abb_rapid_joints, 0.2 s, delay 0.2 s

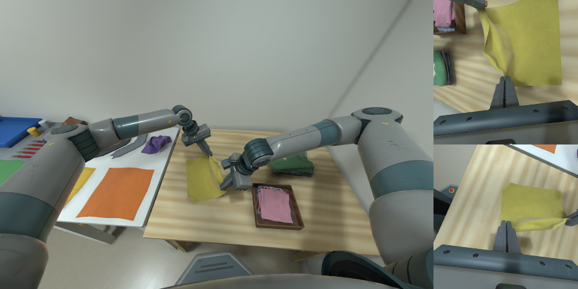R joints 81 41 -104 136 62 -60 8, 422 -70 83, 8 38 -92, 100 1 9, 1. L joints 76 22 -89 88 -88 66 -116, 615 -26 77, -8 -40 -91, -4 92 -40, 2. Torso joints 734. Base. Camera 136 -10 659, 68 -8 -73, -11 -99 0
T_ROB_R: MoveAbsJ [80.6,41.4,-103.9,135.9,62.1,-60.2,8.1], vmax, fine, tool0;
T_ROB_R: g_MoveTo 1.4;
T_ROB_L: MoveAbsJ [76.1,22.3,-89.1,88.3,-88.4,65.8,-115.8], vmax, fine, tool0;
T_ROB_L: g_MoveTo 2.3;
Set_torso [733.7];
Set_base [0.0,0.0,0.0];

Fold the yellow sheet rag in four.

T_ROB_R: MoveAbsJ [77.5,47.4,-106.1,134.5,59.8,-55.3,1.6], vmax, fine, tool0;
T_ROB_R: g_MoveTo 2.5;
T_ROB_L: MoveAbsJ [74.4,20.4,-89.2,86.4,-88.4,61.5,-116.7], vmax, fine, tool0;
T_ROB_L: g_MoveTo 3.1;
Set_torso [732.8];
Set_base [0.2,0.0,0.0];
